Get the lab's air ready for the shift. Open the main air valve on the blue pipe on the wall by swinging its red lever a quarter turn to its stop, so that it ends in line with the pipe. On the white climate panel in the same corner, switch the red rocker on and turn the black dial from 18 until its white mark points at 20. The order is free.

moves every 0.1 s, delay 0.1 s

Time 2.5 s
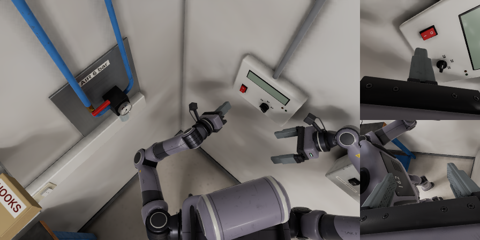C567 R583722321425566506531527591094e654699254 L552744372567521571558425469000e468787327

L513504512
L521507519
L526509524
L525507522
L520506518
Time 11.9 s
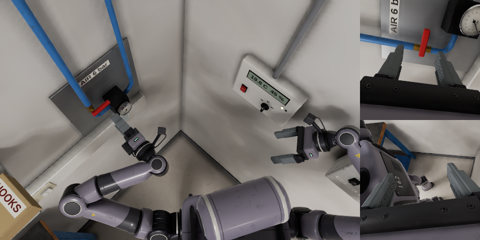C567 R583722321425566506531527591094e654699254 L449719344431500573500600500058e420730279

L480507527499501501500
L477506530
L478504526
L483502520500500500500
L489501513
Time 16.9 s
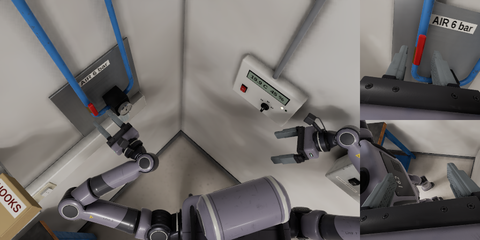C567 R583722321425566506531527591094e655699254 L440712342427493568569499573075e417737277

L513500488e506472483
L512501488e508473483
L511501489e508476485
L507501493e506485490
hold
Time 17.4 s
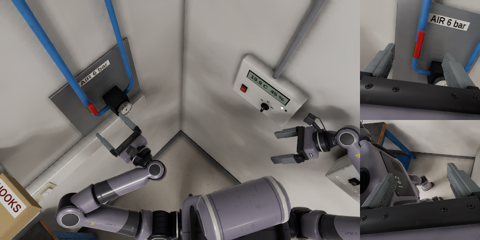C567 R583722321425566506531527591094e654699254 L446713336427493568568499573094e420726270

hold
hold
hold
hold
hold
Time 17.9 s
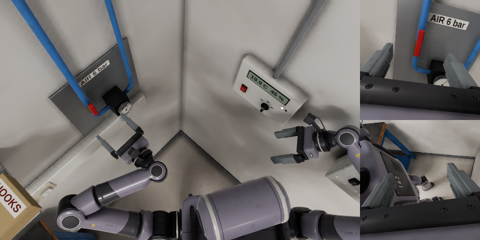C567 R583722321425566506531527591094e654699254 L447713336427493568568499573094e421724269

hold
hold
hold
hold
hold
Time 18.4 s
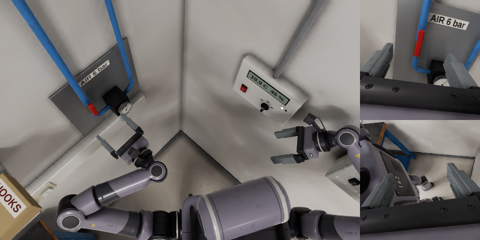C567 R583722321425566506531527591094e654699254 L447713336427493568568499573094e421724269

hold
hold
hold
hold
hold
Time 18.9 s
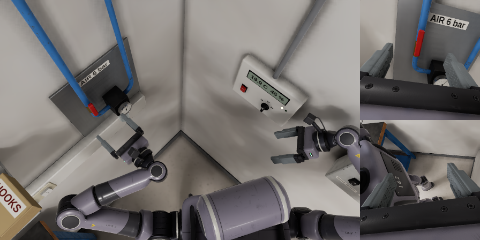C567 R583722321425566506531527591094e654699254 L447713336427493568568499573094e421724269

done
